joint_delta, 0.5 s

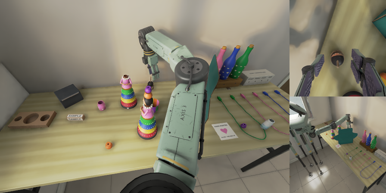R joints 13 107 -100 55 -81 93 89, 891 129 108, 10 -15 -98, -75 -66 2, 58. Torso joints 613. Base. Camera 236 20 546, 70 17 -69, 24 -97 0

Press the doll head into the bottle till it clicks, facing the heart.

R503465480539486466563500
